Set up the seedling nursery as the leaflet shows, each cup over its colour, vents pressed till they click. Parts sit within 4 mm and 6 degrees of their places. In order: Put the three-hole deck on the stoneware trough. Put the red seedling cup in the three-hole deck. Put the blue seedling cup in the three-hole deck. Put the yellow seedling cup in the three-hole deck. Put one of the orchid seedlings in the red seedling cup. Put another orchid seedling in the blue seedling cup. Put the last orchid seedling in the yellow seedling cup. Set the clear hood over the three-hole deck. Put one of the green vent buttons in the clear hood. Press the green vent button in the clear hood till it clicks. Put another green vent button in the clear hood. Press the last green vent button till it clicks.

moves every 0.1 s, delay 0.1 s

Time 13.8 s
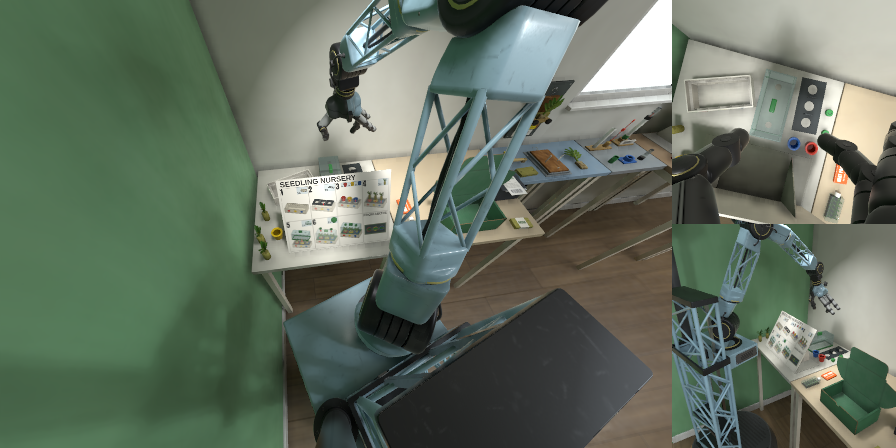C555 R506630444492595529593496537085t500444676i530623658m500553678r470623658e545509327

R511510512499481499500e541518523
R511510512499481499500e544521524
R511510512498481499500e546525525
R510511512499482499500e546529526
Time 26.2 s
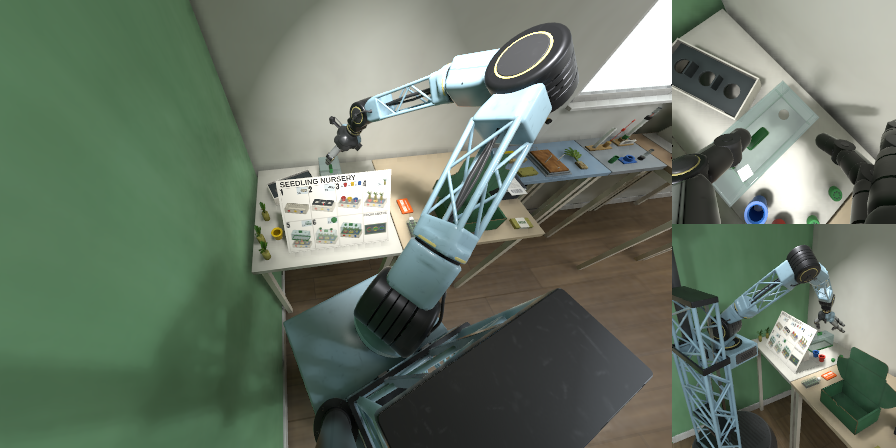C555 R505669461463588531561498579081t500446676i530622660m500550678r470624658e593550362

R543512489503491507500r500503497e564545477
R545514481502492507500i500503497e562545470
R543516472501494506500e553537465
R539518466501496504500e543526462
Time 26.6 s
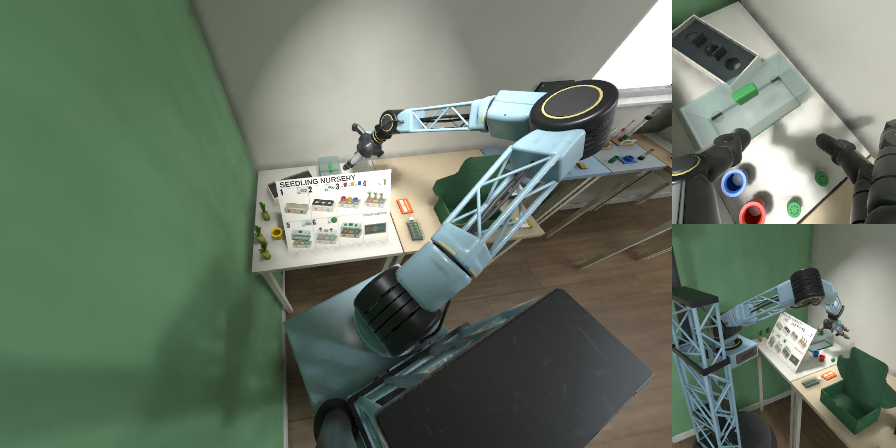C555 R524674456451582529550499587081t500446676i530620661m500550678r470622659e619568352

R533519462i500503497e533516463
R529520461e525509466
R522521465i500503497e518506473
R515520472i500503497e513505480
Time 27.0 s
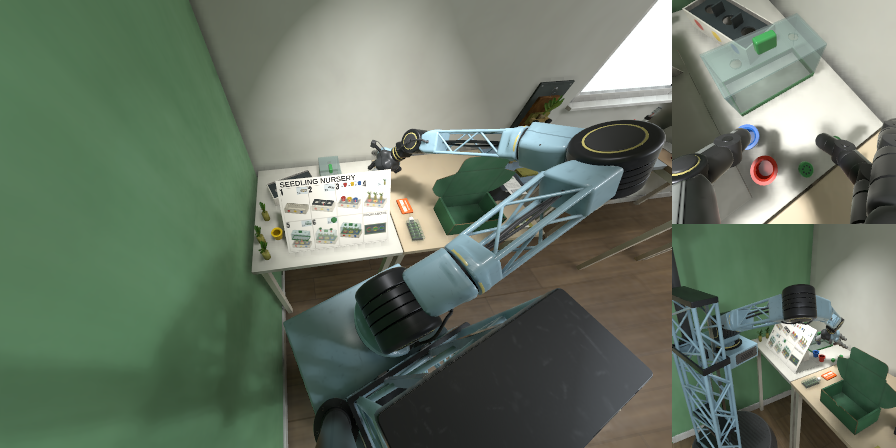C555 R539682441447580529547499588081t500446676i530619662m500550678r470622659e634575336

R509517482i500503497e507505490
R504512491i500503497e503505497
R502507497e500502501
Ri500505496
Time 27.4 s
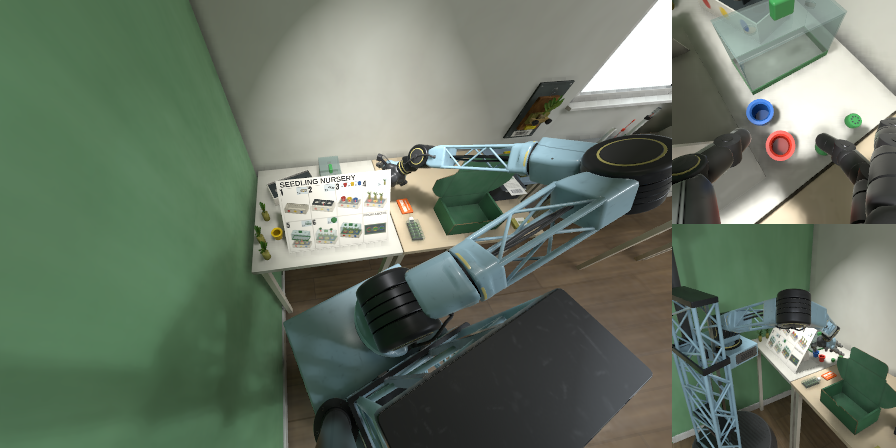C555 R543689432447580528547500588081t500446676i530616664m500550678r470622659e638577330

hold
Ri500506495
Rt500501500i500506495m500499500r500503497
R499503500t500505500m500495500
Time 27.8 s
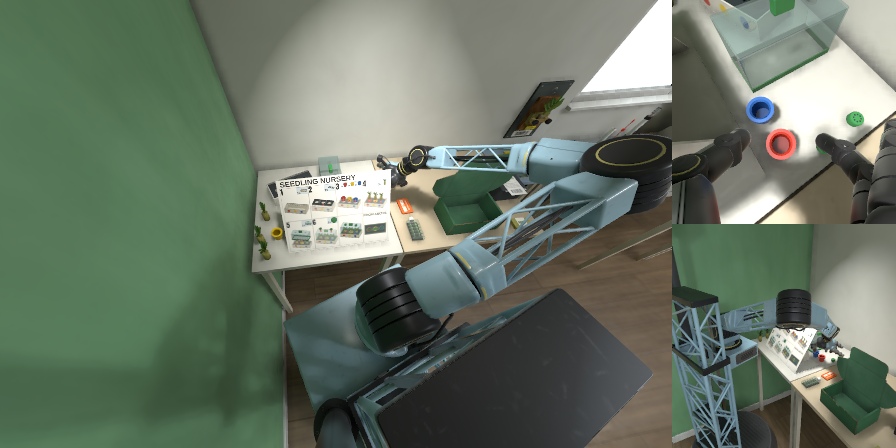C555 R544690432447580528547500588081t500446676i530620661m500550678r470622659e638577331

R499506499t500508500m500492500
R500511499t500510500m500495500r500503497
R500515499t500505500m500495500
R500517499t500505500m500495500
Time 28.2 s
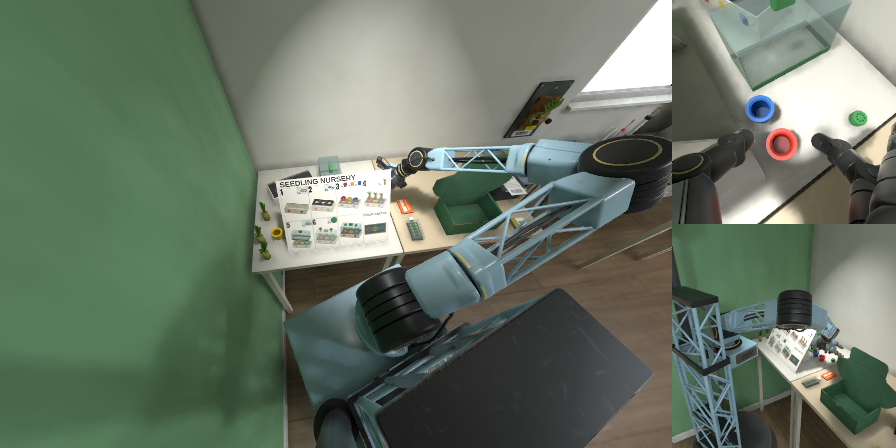C555 R543692432447580528547500588068t500453676i530624657m500544678r470621660e638579332

R500515499t500502500r500503497
R500511500t500501500m500499500r500504496
R500507500t500502500m500498500r500504496
R500504500t500507499i500498502m500490498r500502498
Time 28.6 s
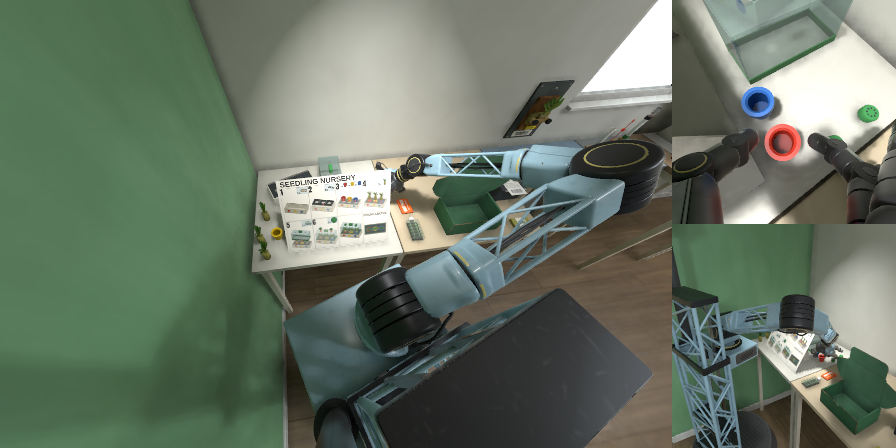C555 R543699432447580528547500588061t500456676i530624657m500540678r470620661e639582334

Rt500501500i500500499m500499500r500504496
hold
Rt500498500i500502498r500505496
Rt500501500i500503497m500499500r500505495
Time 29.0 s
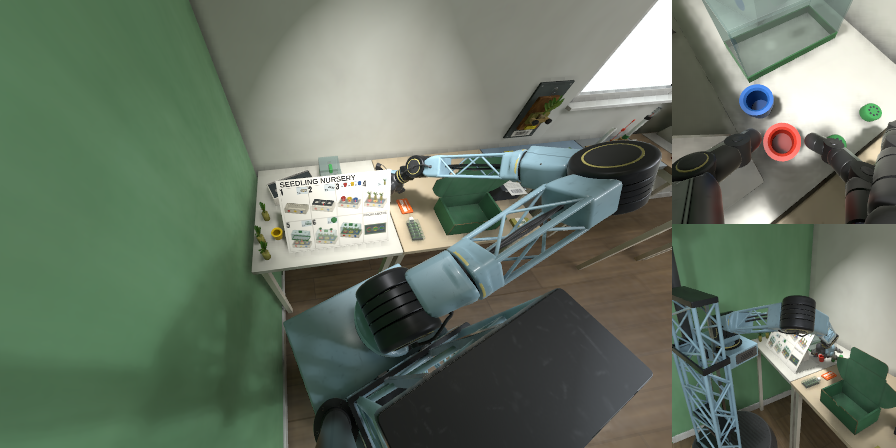C555 R543700432447580528547500588055t500459676i530621660m500537678r470619662e639583334

Rt500505500i500504496m500495500
Rt500509500m500491500
Rt500510500m500495500
Rt500505500m500495500
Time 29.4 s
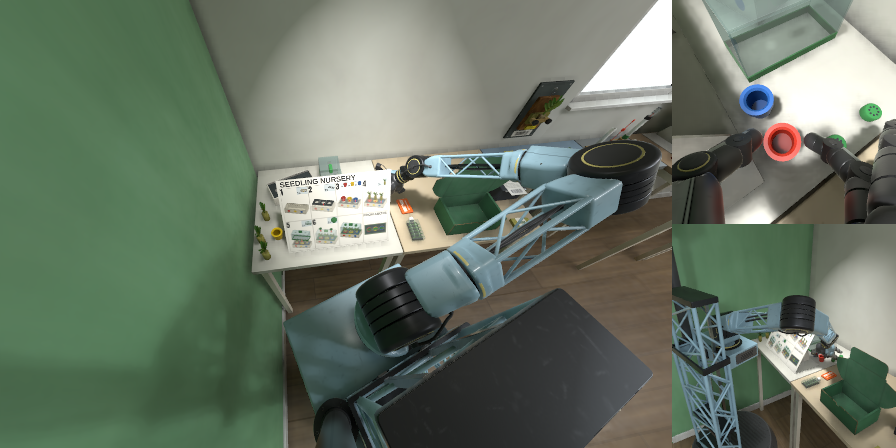C555 R543700432447580528547500588048t500462676i530620661m500534678r470619662e639583334

Rt500501499
Rt500505498i500502498m500488497r500503497
Rt500511497i500498501m500481494r500499501
Rt500513496i500495504m500479493r500496503
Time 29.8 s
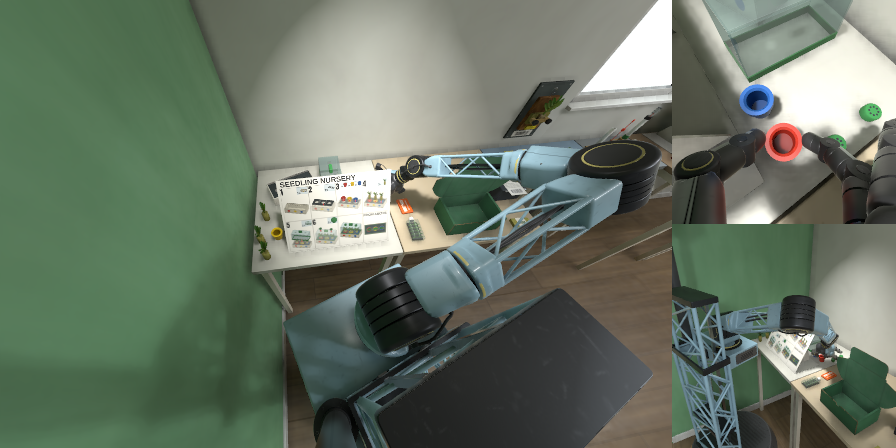C555 R543700432447580528547500588043t500465676i530619662m500531678r470619662e639582334

R500495500t500514497i500494504r500494504e499496499
R499489500i500496503r500494505e499494497
R497479503500498500500i500498501m500480494r500492505e499492495
R495469507500497500500r500492505
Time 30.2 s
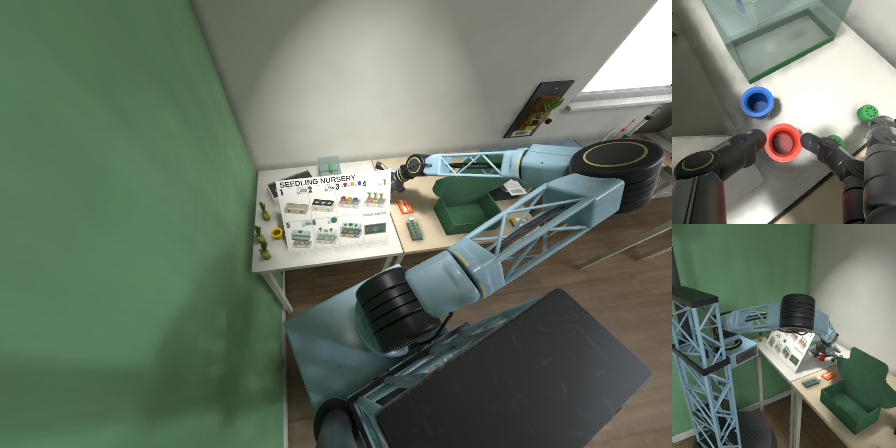C555 R543698432447580528547500588041t500466675i530608670m500530677r470612667e638581334

R489461513500495500500i500501499r500493504
R482459519500492500500r500493504
R476462525500489500500e491505522
R471466527500488501500i500504497r500495502e487508530
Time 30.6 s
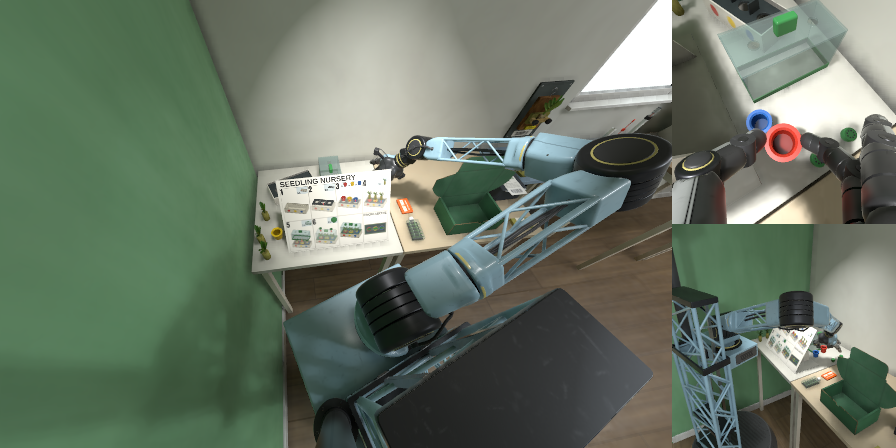C555 R539682437446580524540499592041t500466676i530604673m500530677r470603673e637579334

R465470526500486501500
R461475524500485500500r500497501
R456480521500484500500r500496502
R452483516500484500500
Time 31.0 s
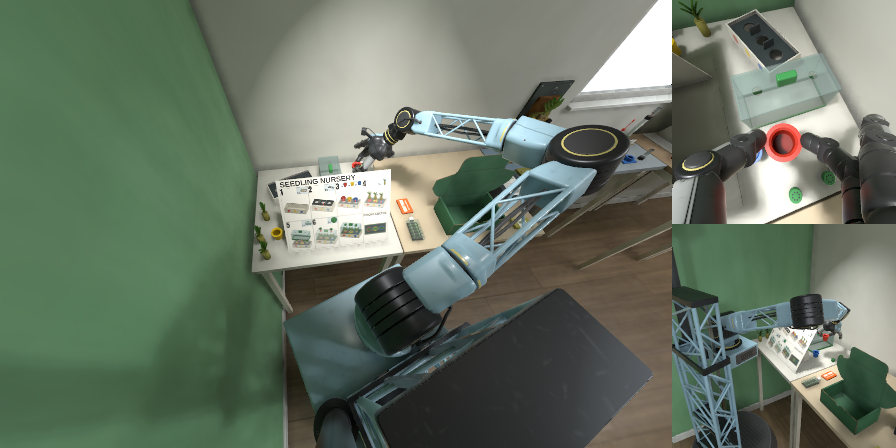C555 R524669448442580512520500598041t500466676i530602674m500530677r470598675e630583349

R451487510500484500500e476524540
R449491504501485500500
R449495498501487501500
R448497494500489500500
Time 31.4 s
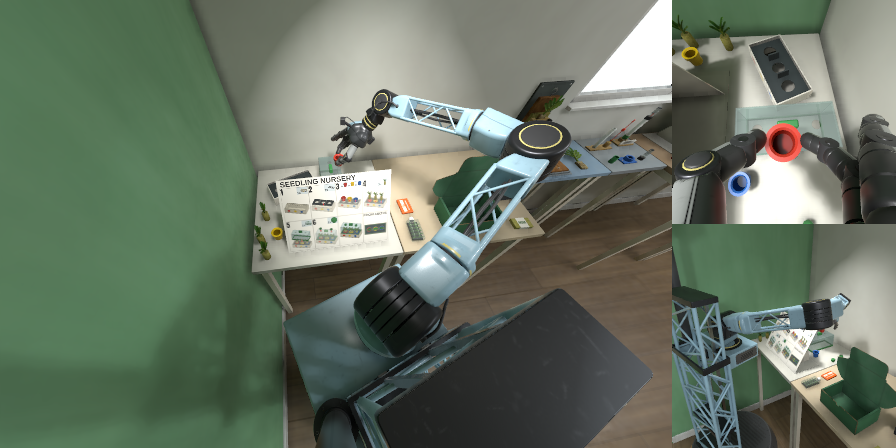C555 R503663452441580498497500600041t500466676i530602674m500530677r470594677e619592366

R449500490500491500500e470503527
R449503488500492501500e471500523
R450505485501495501500e473500520
R451507485501497500500e474499518
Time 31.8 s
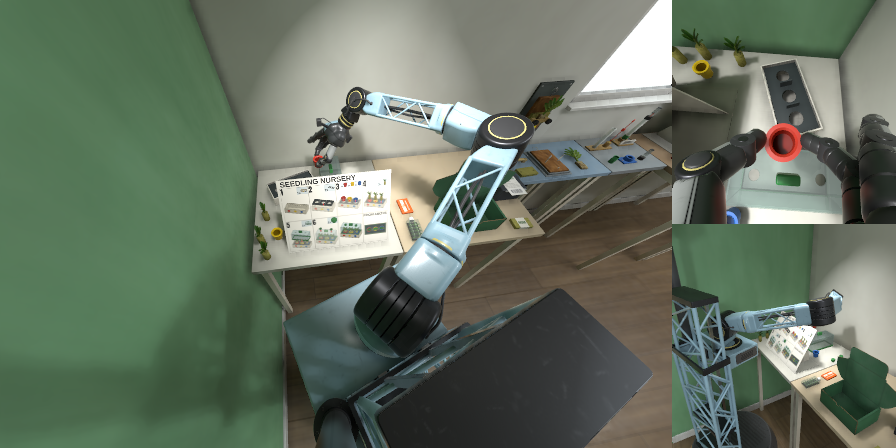C555 R481663448441580489482500598041t500466676i530602674m500530677r470594677e606594378

R451510485e473499518
R451513486e471500518
R453517487e471502517
R454520489e470504517
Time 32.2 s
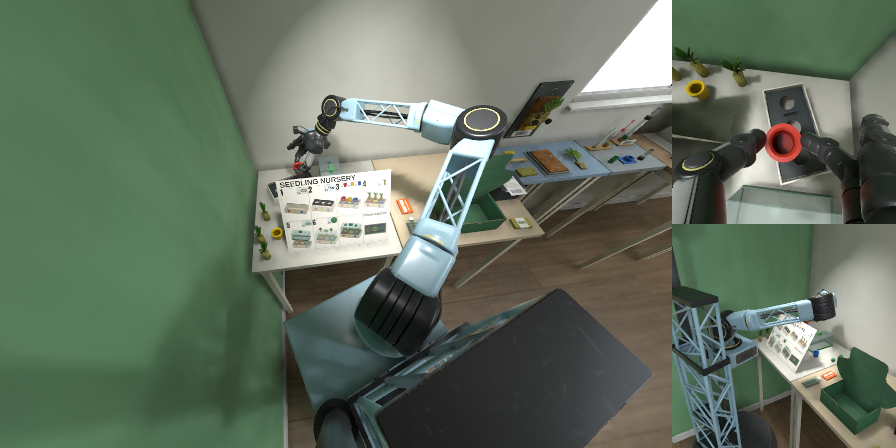C555 R460668442442580488479500598041t500466676i530602674m500530677r470594677e594593386

R457525493e469509518
R461529496e470512517
R471530499e475513514
R481527500e483514510
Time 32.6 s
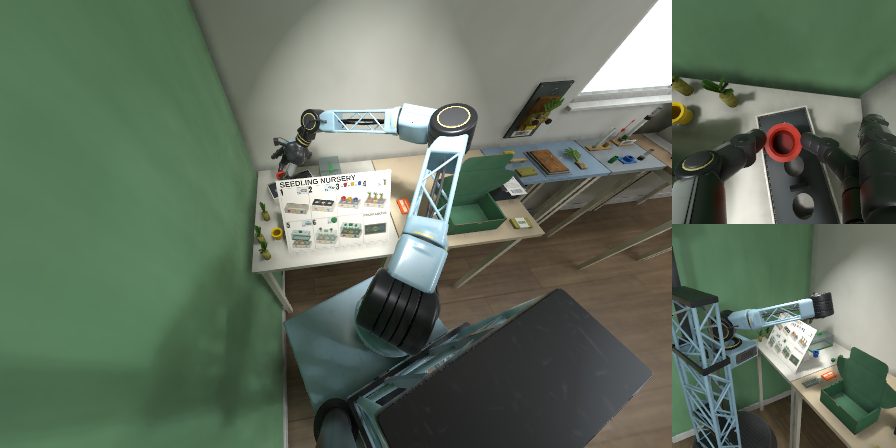C555 R441678438442580487478500598041t500466676i530602674m500530677r470594677e581597394

R491522500e491511506
R496515501e496507503
R499507500e499503501
R501502500e500501500
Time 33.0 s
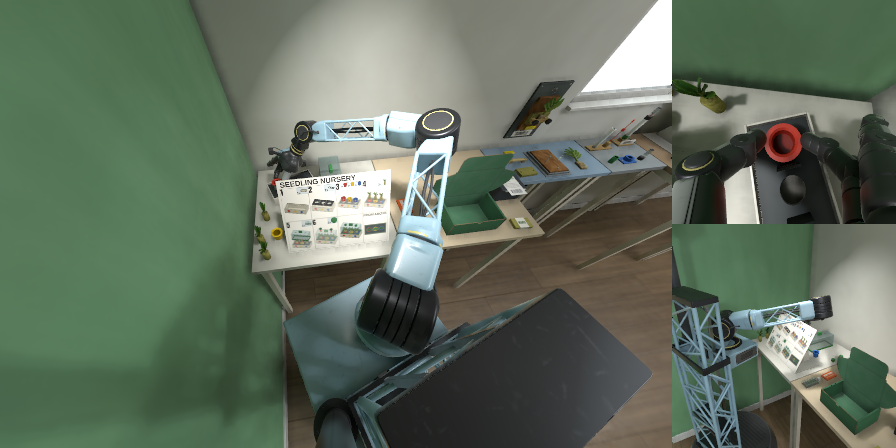C555 R435688439442580488479500598041t500466676i530602674m500530677r470594677e575602397

Re500500500
hold
hold
R500501500
hold
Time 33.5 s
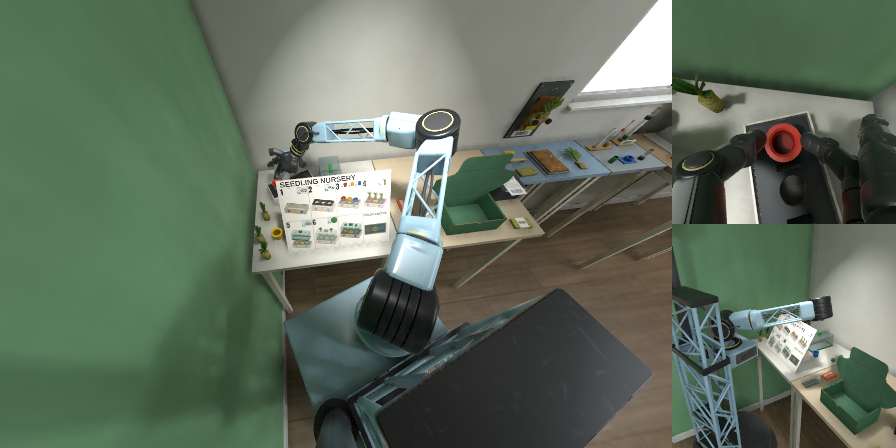C555 R436688439442580488479499598041t500466676i530602674m500530677r470594677e576602397

R499503500
R499505500
R500508500
R501510500
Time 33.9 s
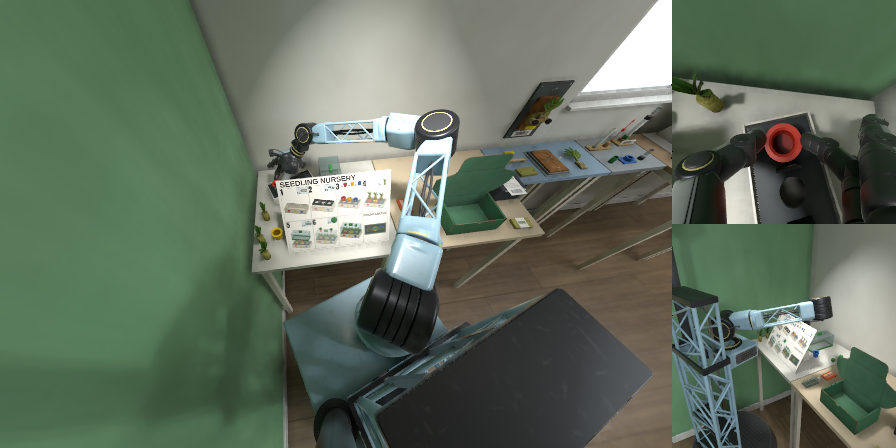C555 R435690439442580488479499598041t500466676i530602674m500530677r470594677e575603397

R500510500
R500509500
R500507500
R501505500
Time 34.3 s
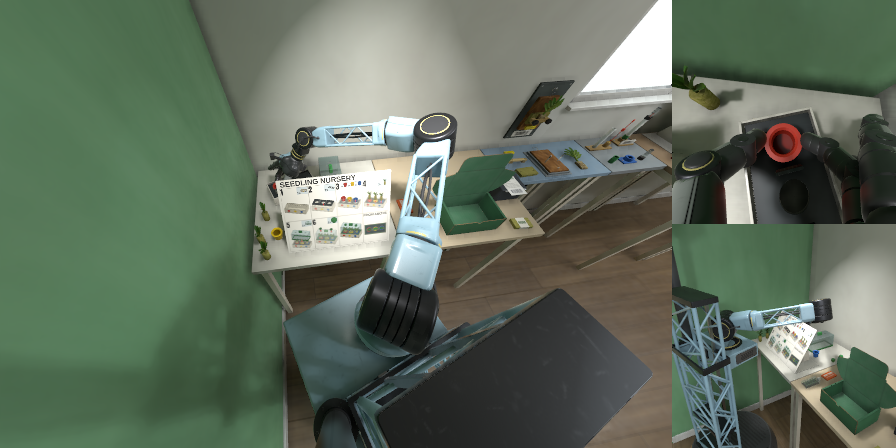C555 R435694439442580488479499598041t500466676i530602674m500530677r470594677e575606398

hold
hold
hold
Rt500508498i500504498m500488497
R500501500t500501500i500501500m500498500
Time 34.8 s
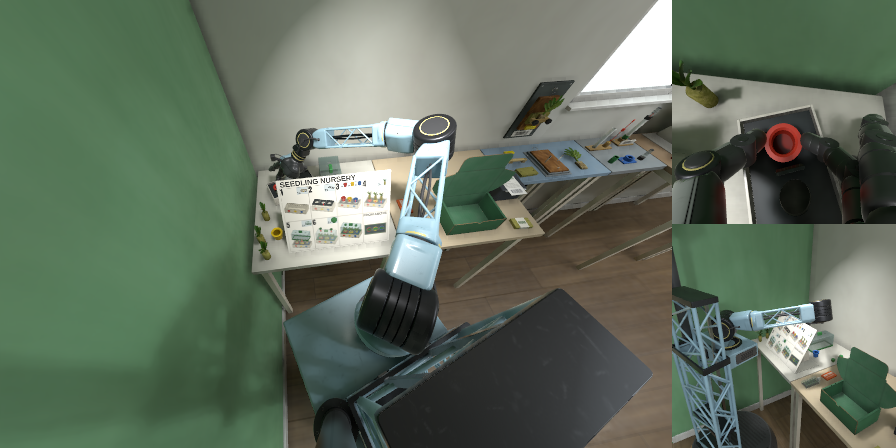C555 R435695439442580488479499598041t500466676i530602674m500530677r470594677e575606398

Rt500499500m500501500
R500501500
Rt500499500
R500499500t500499500m500500499
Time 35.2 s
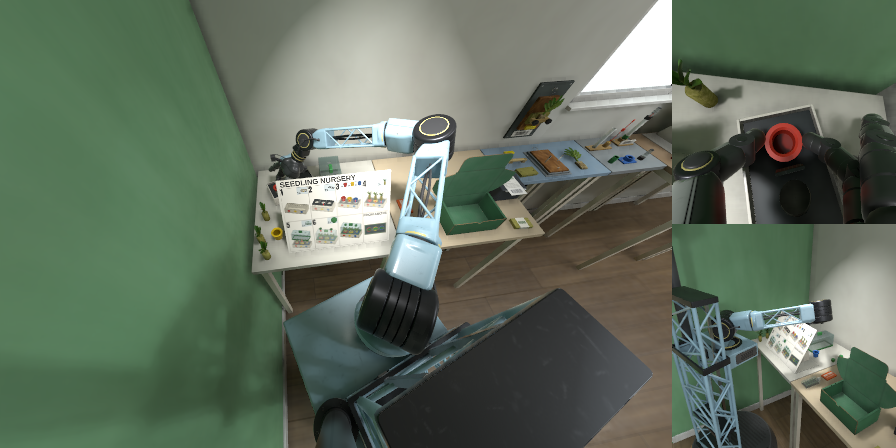C555 R435696439442580488479499598045t500465676i530601675m500533678r470594677e575607398

R500493500t500495500i500506497m500504500r500506497e497493500
R502486499t500492500i500513491m500508500r500516491
R507475499500500499500i500516488r500519489
R514467499t500497500i500512491m500504500r500519488
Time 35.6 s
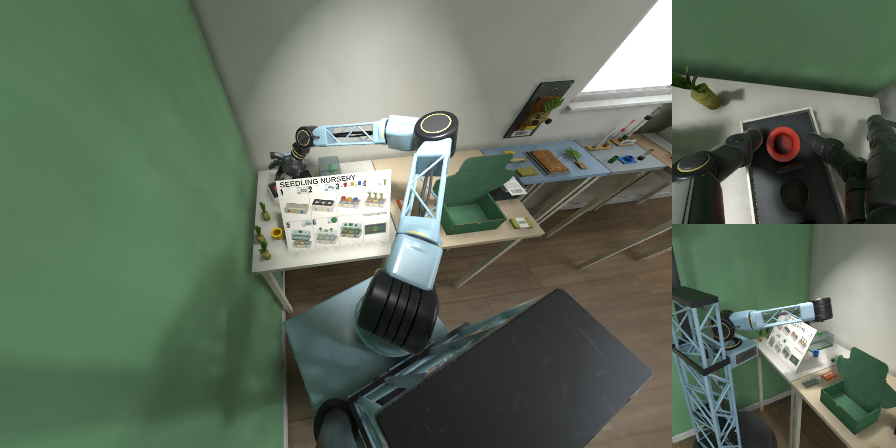C555 R436692439442580488479499598055t500460676i530609670m500538678r470605671e575604398

R524463497500500499500i500512491r500514490
R535464496500501498500i500508493r500510492e526473482
R543469496500501497500i500505495e531474478
R547475495500501497500i500502498r500503497e532479477
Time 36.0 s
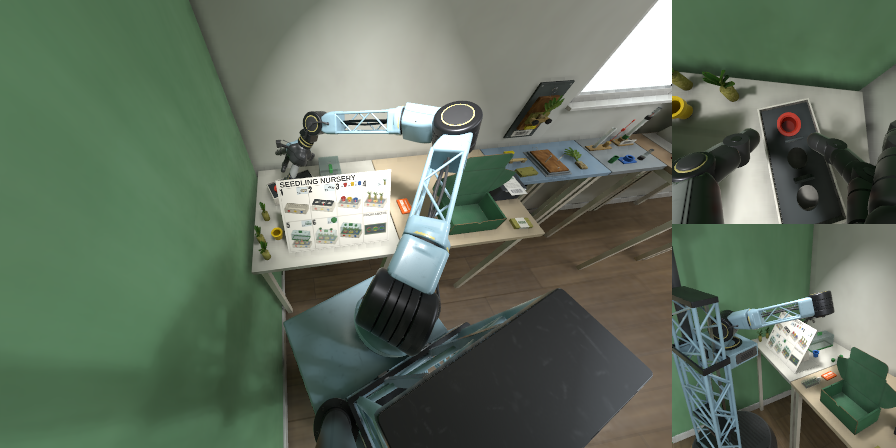C555 R448676438444582490480499598059t500458676i530622660m500540678r470622659e584594392

R550482496500501498500i500505496e535485475
R552486496500501497500r500501499e535487474
R553491495499501497500i500503497e534491474
R553494495499501497500e533492473
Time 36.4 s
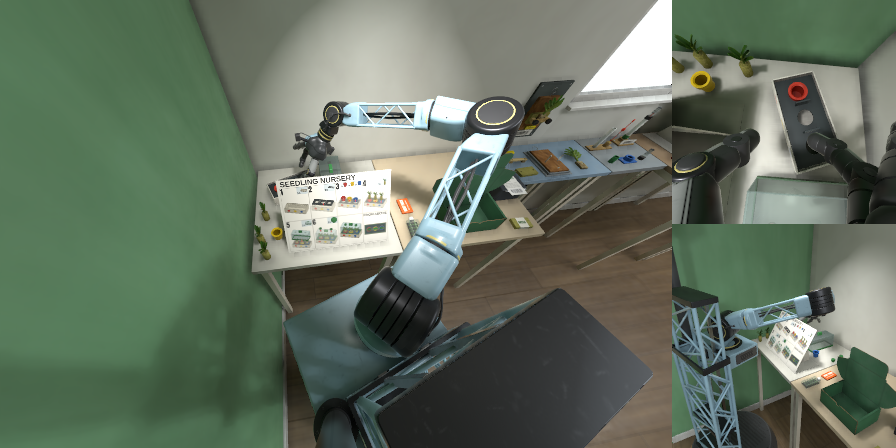C555 R470669436447584492483499598059t500458676i530624658m500540678r470624657e599586381

R554498495500501497500e531494473
R554501495500501496500e529495473
R553504496500501496500e528498473
R552508496500501497500e526500474
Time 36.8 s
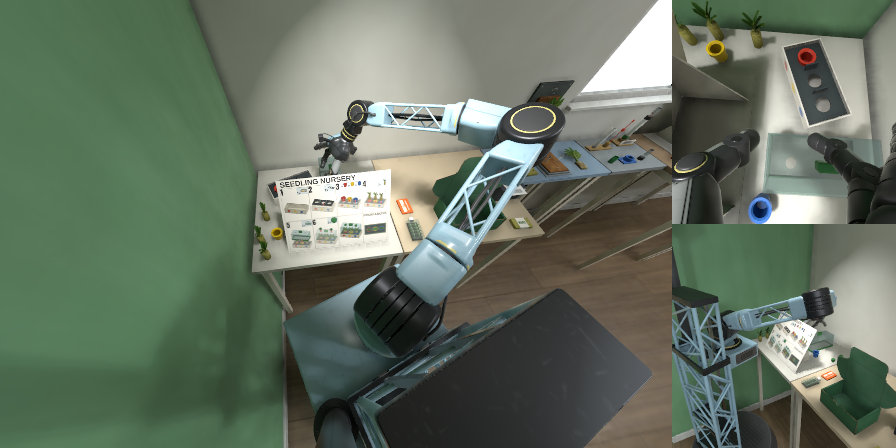C555 R493668434450586493485499599059t500458676i530624657m500540678r470625657e613583368

R552513495499501497500e525503475
R550517495499501497500e523504476
R545524496500501497500
R540529497500501497500
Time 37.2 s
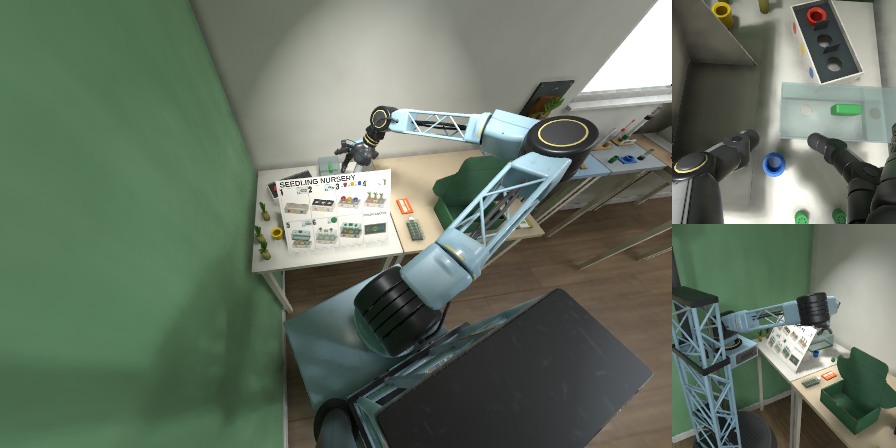C555 R515674432453588494486500599059t500458676i530624657m500540678r470625657e624584357

R528531498
R517529498500500498500
R508521499
R503513499
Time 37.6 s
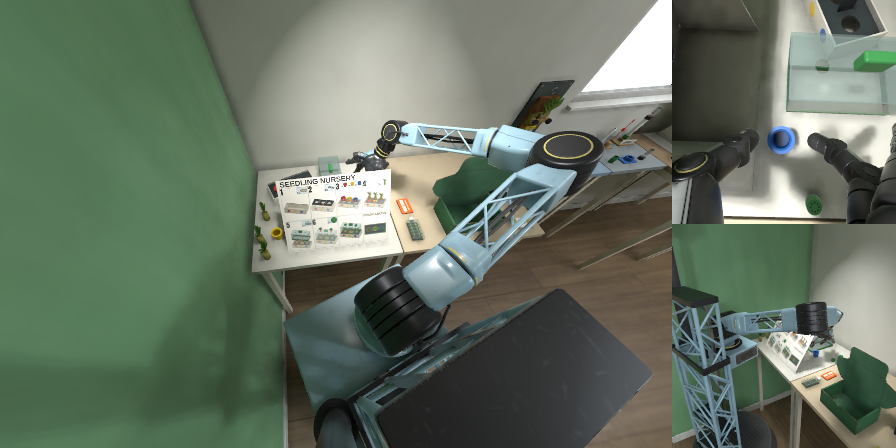C555 R526687431455589494487500599059t500458676i530624657m500540678r470625657e630590352

R500506500
hold
hold
R500500500
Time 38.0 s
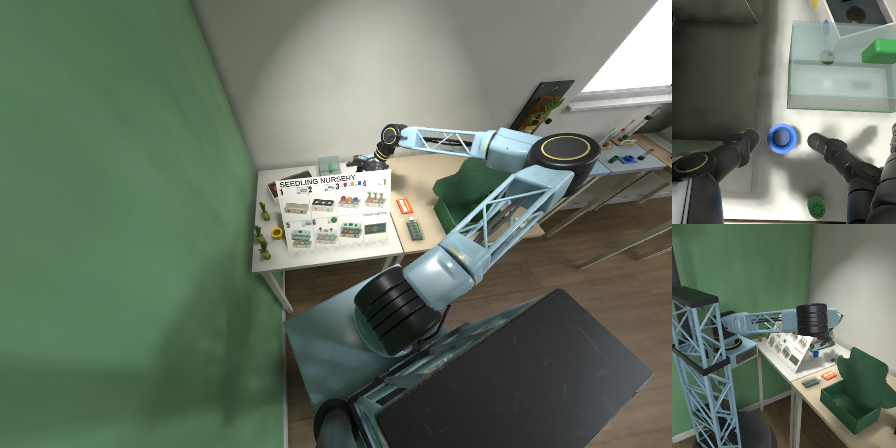C555 R526689431456590494487500599059t500458676i530624657m500540678r470625657e631592353

hold
R500503500e499498501
R500508499
R500513499
R500516499
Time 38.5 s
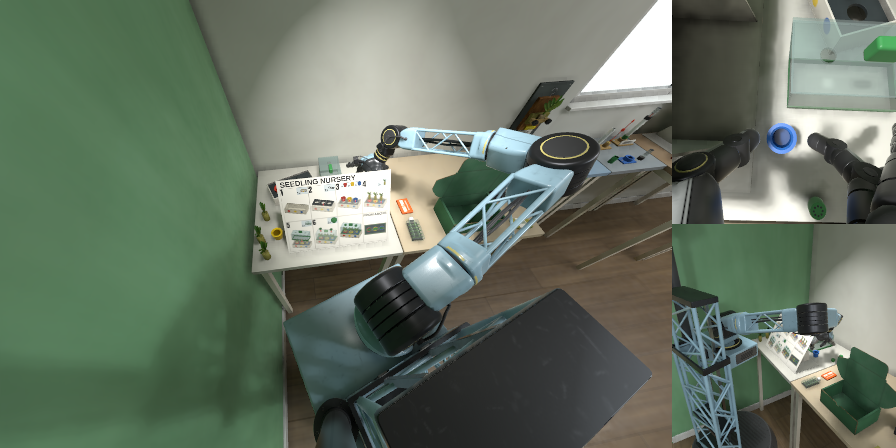C555 R526691431456590494487500599059t500458676i530624657m500540678r470625657e630592354

R500516500
R500515500
R500511500
R499507500
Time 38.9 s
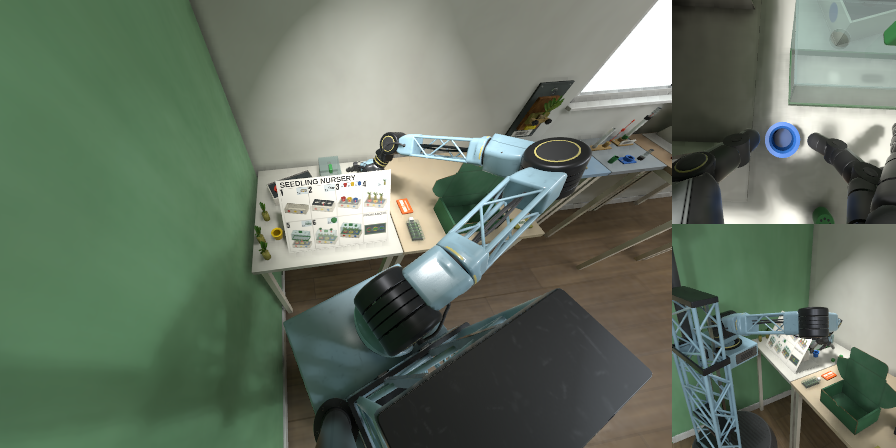C555 R527698430456590494487500599059t500458676i530624657m500540678r470625657e631596355

hold
R500501500
hold
hold
Rt500502500m500499500
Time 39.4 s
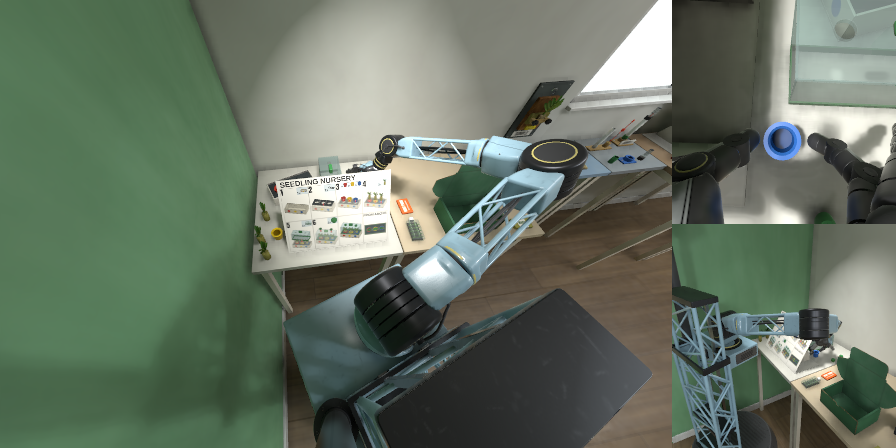C555 R526700430456590494487500599059t500458676i530624657m500540678r470625657e631597355

Rt500505500m500495500
Rt500508500m500492500
Rt500510500m500490500
Rt500503500m500497500r500499501
Rt500507498i500495504m500491498r500495504
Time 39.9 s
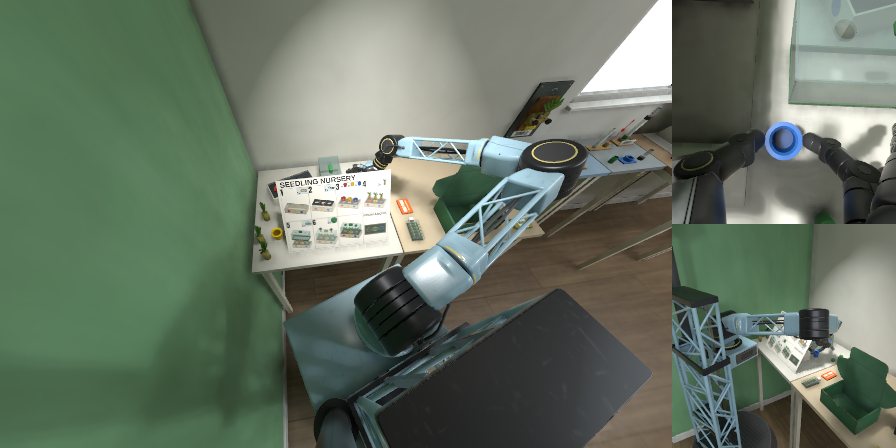C555 R526700430456590494487500599044t500465676i530624657m500533678r470625657e630597355

Rt500511497i500493506m500483495r500493506
Rt500513496i500492506m500480494r500492506
R500499500t500514496i500492506m500479494r500492506
R500494500i500492506r500492506
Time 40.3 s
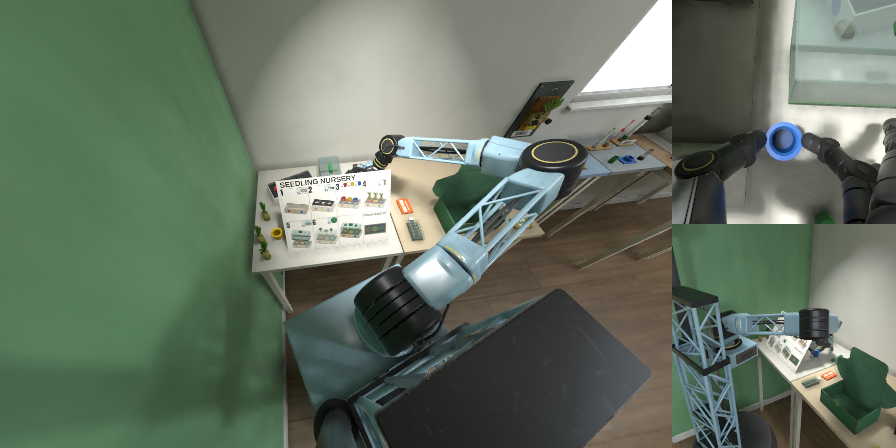C555 R526700430456590494487500599041t500467675i530617663m500531677r470617663e630597355

R499487500t500513497i500492505r500492505
R497476500i500492505r500492505
R495466501i500492505r500492505e496480496
R491457503i500492505r500492505e493476497
